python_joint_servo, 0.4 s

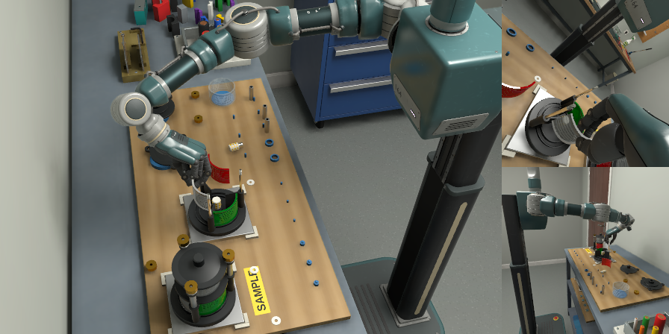R joints 84 14 -97 45 129 -102 -140, 570 -28 154, -1 26 -97, -97 21 7, 0, tips 15 38 124, 24 52 125, 6 55 125, -10 43 56, -22 42 51. Torso joints 794. Base. Camera 627 813 1088, -15 -67 -73, -97 22 0
arm.servo_j([1.464, 0.250, -1.686, 0.788, 2.245, -1.778, -2.447])
arm.gripper.move(0.000)
arm.move_thumb(0.015, 0.038, 0.124)
arm.move_index(0.024, 0.052, 0.125)
arm.move_middle(0.006, 0.055, 0.125)
arm.move_ring(-0.010, 0.043, 0.056)
arm.move_little(-0.022, 0.042, 0.051)
torso.move(0.794)
base.move(0.000, 0.000, 0.000)

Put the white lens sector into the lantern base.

arm.servo_j([1.452, 0.245, -1.685, 0.781, 2.235, -1.769, -2.452])
arm.move_thumb(0.016, 0.054, 0.118)
arm.move_index(0.022, 0.043, 0.122)
arm.move_middle(0.006, 0.046, 0.121)
